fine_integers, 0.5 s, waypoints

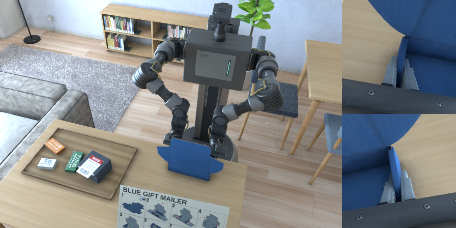R 614 -115 39, 61 -3 -79, -5 -100 0, 9. L 625 94 49, 62 1 -78, -5 -100 -5, 10. Base. Camera 1499 108 1227, -70 -18 -69, -26 96 1
61393,-11548,3881,29580,-685,10006,899,62502,9424,4855,-29393,918,-10246,1013,0,0,0

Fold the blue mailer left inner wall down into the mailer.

61595,-11546,3158,29550,-657,10206,0,62568,9536,4437,-29765,715,-10282,656,-1,0,1
